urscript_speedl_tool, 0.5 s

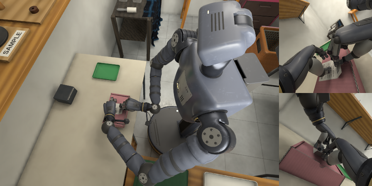R -156 939 337, -76 64 12, -63 -77 11, 0, tips 15 40 124, 24 51 125, 6 52 124, -10 43 56, -22 42 50. L -204 936 357, -4 91 42, 9 42 -90, 35, tips 16 -22 124, 24 -72 125, 7 -73 125, -10 -40 66, -21 -39 60. Base. Camera 1031, -4 90 43, 100 4 0

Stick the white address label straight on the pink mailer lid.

speedl(in_tool([0.000, -0.001, 0.001, 0.00, 0.00, 0.00]), a=5) # right
rq_move(255) # right
set_thumb([0.000, 0.000, 0.000]) # right
set_index([0.000, 0.000, 0.000]) # right
set_middle([0.000, 0.000, 0.000]) # right
set_ring([0.000, 0.000, 0.000]) # right
set_little([0.000, 0.000, 0.000]) # right
speedl(in_tool([-0.057, -0.011, 0.011, 0.00, 0.01, 0.02]), a=5) # left
rq_move(156) # left
set_thumb([-0.001, 0.003, -0.001]) # left
set_index([0.000, 0.000, 0.000]) # left
set_middle([0.000, 0.000, 0.000]) # left
set_ring([0.000, 0.000, 0.000]) # left
set_little([0.000, 0.000, 0.000]) # left
set_base([0.000, 0.000, 0.000])
